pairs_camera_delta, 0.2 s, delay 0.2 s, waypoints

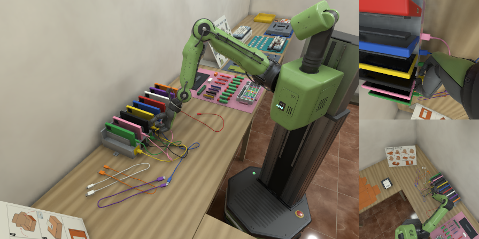R -137 42 1066, -84 44 -31, 14 74 66, 1, tips 17 35 107, 18 57 108, 7 44 69, -10 40 61. Base. Camera 789, -2 -78 -63

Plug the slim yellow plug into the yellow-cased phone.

position x=+1 y=-2 z=+3 rotation rx=+0.0 ry=+0.1 rz=+0.0 grip=-1 thumb thumb_x=+1 thumb_y=+13 thumb_z=-7 index index_x=+2 index_y=-10 index_z=-6 middle middle_x=+0 middle_y=+0 middle_z=-4 ring ring_x=+0 ring_y=+1 ring_z=-4 | base forward=+0 left=+0 turn_left=+0.0
